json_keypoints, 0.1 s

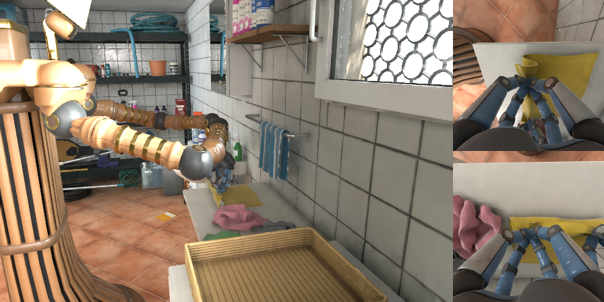R 653 -75 79, 0 0 -100, 75 66 0, 1, tips 0 -9 180, 9 -1 173, 3 11 179, -9 4 178. L 664 83 78, 0 0 -100, 76 66 0, 1, tips 0 9 179, 12 -3 178, 0 -12 176, -16 -1 177. Base. Camera 264 -1393 611, 29 92 -25, 95 -31 -1
{"right": {"points": [653.0, -75.0, 199.3, 645.3, -81.9, 79.3, 660.9, -68.4, 79.3], "thumb": [0.0, -9.4, 179.9], "index": [8.8, -0.8, 173.1], "middle": [3.1, 10.8, 178.9], "ring": [-9.4, 3.5, 177.7]}, "left": {"points": [664.5, 83.3, 197.8, 672.0, 90.2, 77.7, 656.2, 76.4, 77.8], "thumb": [0.0, 8.8, 178.6], "index": [11.8, -3.2, 178.4], "middle": [-0.3, -11.8, 175.7], "ring": [-15.9, -1.4, 177.0]}, "base": [0.0, 0.0, 0.000]}

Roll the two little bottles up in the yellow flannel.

{"right": {"points": [661.7, -76.4, 196.5, 654.6, -83.2, 76.4, 669.7, -70.1, 76.5], "thumb": [0.0, 14.3, 164.6], "index": [-8.1, -0.2, 161.2], "middle": [-0.1, -19.2, 157.9], "ring": [18.1, 0.1, 157.9]}, "left": {"points": [673.4, 82.9, 194.9, 681.0, 89.3, 74.9, 665.9, 76.2, 74.9], "thumb": [0.0, -11.0, 165.1], "index": [-16.9, -0.1, 158.5], "middle": [-0.1, 11.0, 160.0], "ring": [9.8, -0.2, 159.6]}}
